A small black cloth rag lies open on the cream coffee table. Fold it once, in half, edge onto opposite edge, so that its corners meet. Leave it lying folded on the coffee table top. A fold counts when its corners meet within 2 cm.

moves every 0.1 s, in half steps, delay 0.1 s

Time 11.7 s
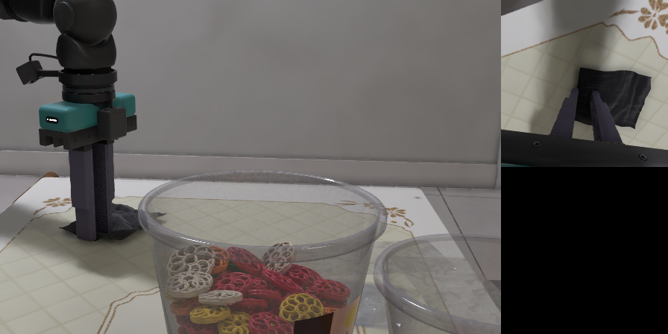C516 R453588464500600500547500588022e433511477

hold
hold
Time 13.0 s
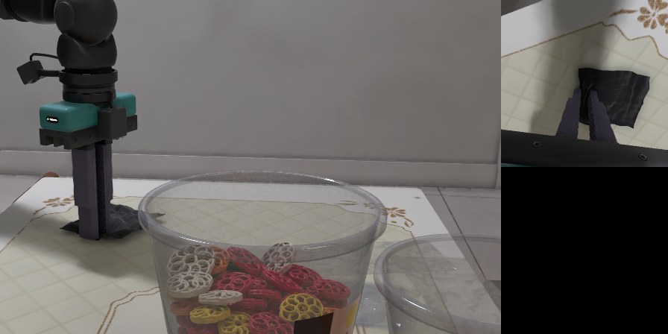C516 R453588465500600500547500588012e433511478

R500506504500500500494
R501504503
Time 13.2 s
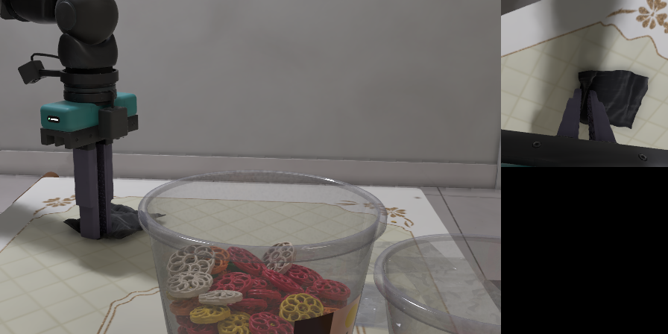C516 R453588465500600500547500588012e433511478

R503504503
R503506503500500500495
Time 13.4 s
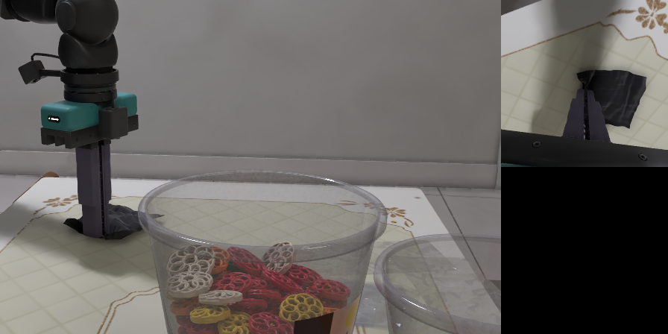C516 R453588465500600500547500588003e433511478

R500506504
hold
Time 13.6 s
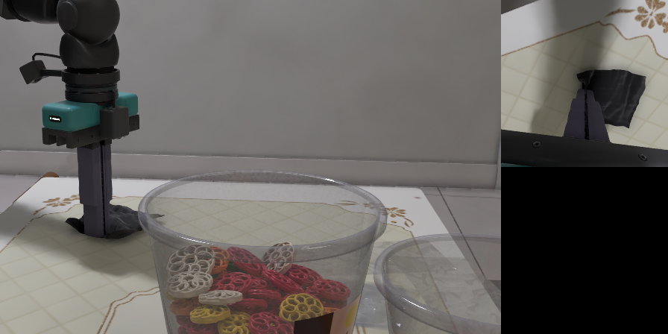C516 R454588465500600500547500588002e433511479

hold
hold
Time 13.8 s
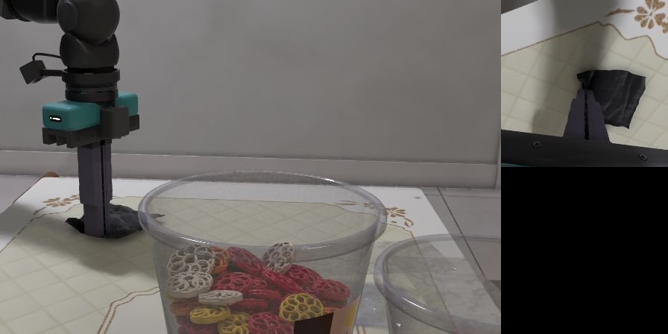C516 R454588466500600499547500588002e433511479

R501494503502500501500
R502480505
R507468509502500501500
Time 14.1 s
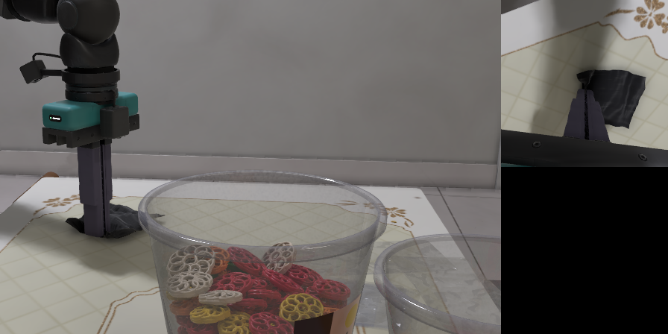C516 R454587466500600500547500588002e433511479

R511464517
R514472525
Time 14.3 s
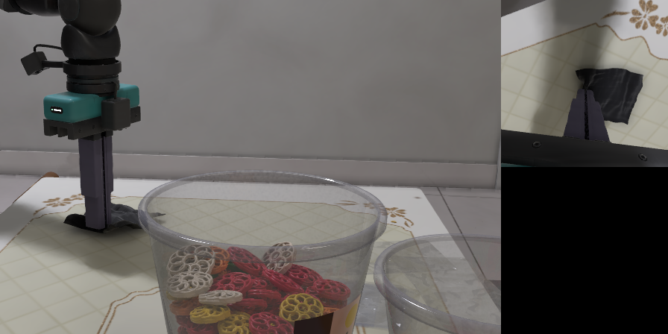C516 R454584467500600500547500588002e434508479

R517480533
R517494533
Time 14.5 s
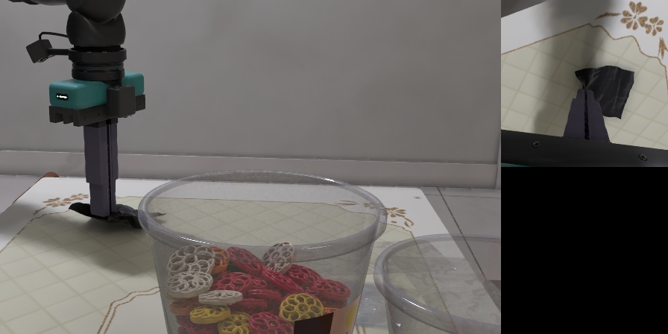C516 R456581469500600501547500588002e435505481

R515502527
R509504516
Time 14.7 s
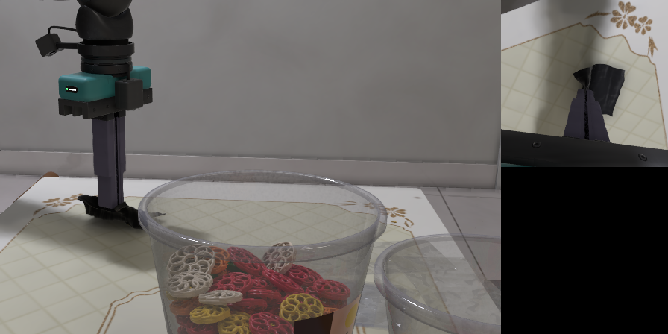C516 R457580472500600500547500588002e437504484

R504502506
hold
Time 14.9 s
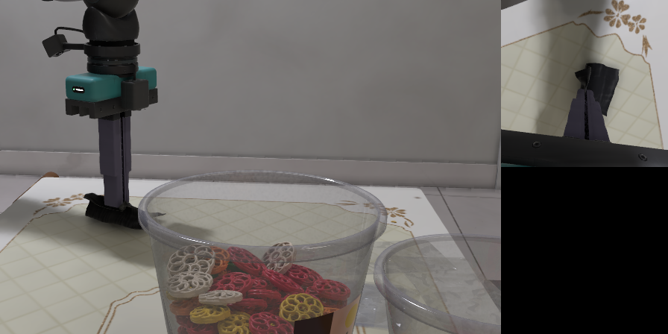C516 R459580475500600500547500588002e438505486

hold
hold
R505508510500502500500
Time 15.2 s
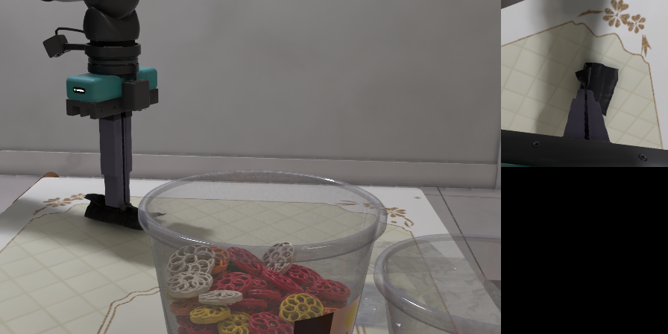C516 R459580475500600501547500588002e438505486

R509516521
R511522526498504499500
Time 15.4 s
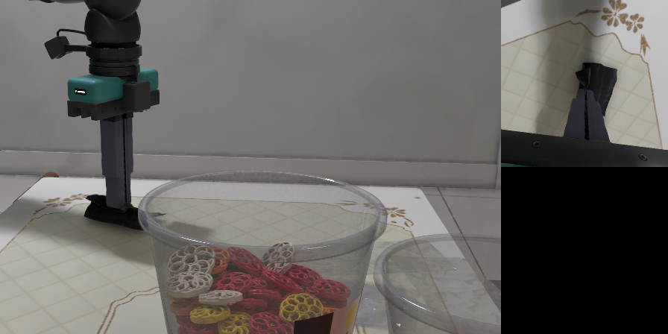C516 R459581476500600501548499588002e438505487

R510522523
R508514514
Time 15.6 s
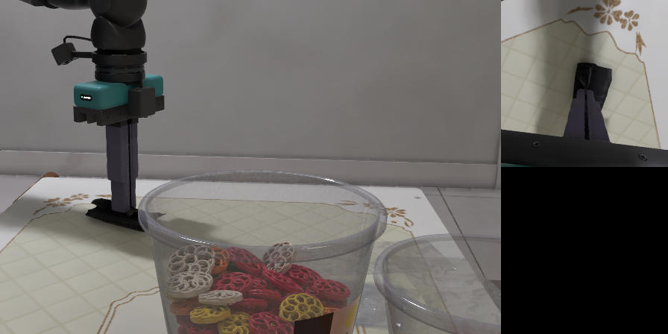C516 R460584479500600500549500587002e439507489

R503506503
hold
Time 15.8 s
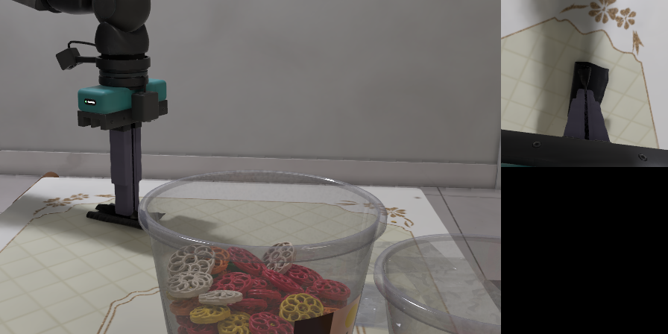C516 R461585480500600500549500587002e439509491

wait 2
R500500500500502500532
hold
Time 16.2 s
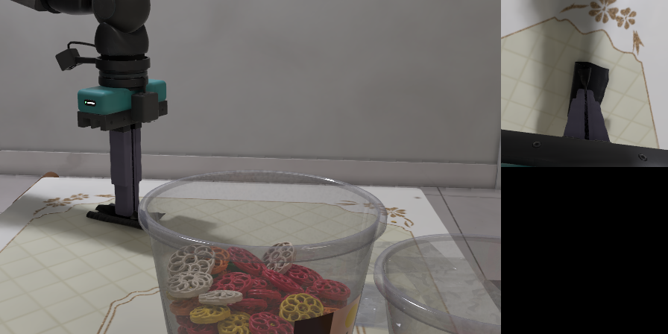C516 R461585479500600500549500587002e439509491

R500500500500500500500
hold
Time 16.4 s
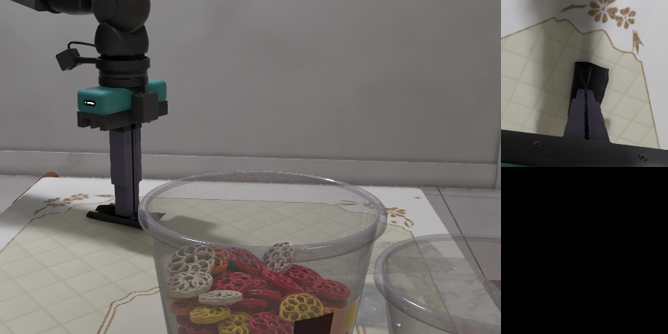C516 R461585479500600500550500587002e439509491

hold
hold
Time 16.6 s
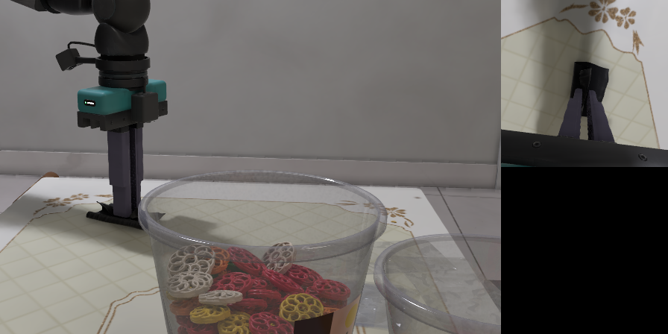C516 R461585479500600500550500587020e439509491

hold
hold
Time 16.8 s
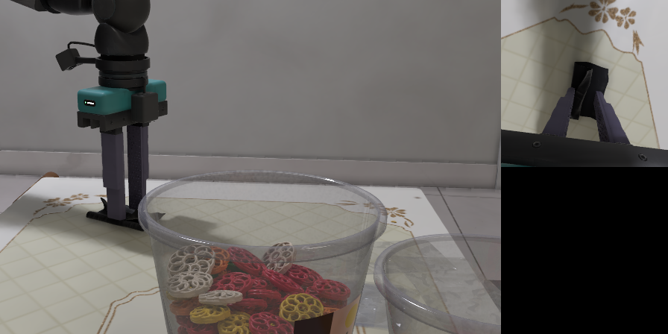C516 R461585479500600500550500587034e439509491

R502500505
R508502514
R511504521
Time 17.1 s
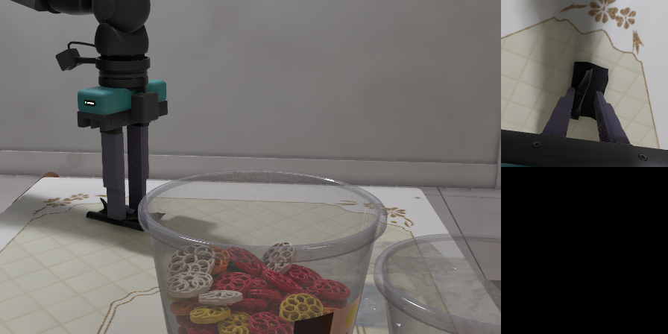C516 R461585480500600500550500587034e440509491

R516502525
R516496530500500500504
